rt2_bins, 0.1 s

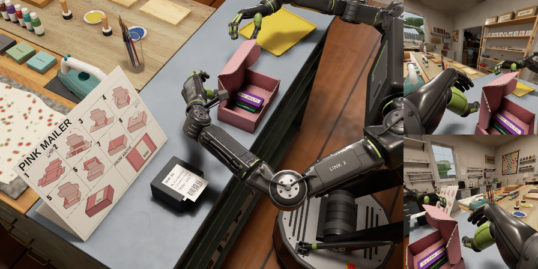R 525 -182 1038, 6 80 -60, 90 22 37, 39, tips 15 20 124, 21 74 125, 4 75 125, -13 75 122, -27 76 110. L 574 70 1042, -25 -77 -59, -75 54 -39, 39, tips 15 -20 124, 21 -74 126, 4 -74 125, -12 -74 122, -27 -77 109. Base. Camera 341 941 1955, 18 -59 -79, -96 -28 -1

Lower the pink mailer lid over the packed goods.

0 124 132 128 129 125 128 150 128 128 128 128 128 128 128 128 128 128 128 128 128 128 128 124 126 128 126 126 126 151 128 128 128 128 128 128 128 128 128 128 128 128 128 128 128 128 128 128
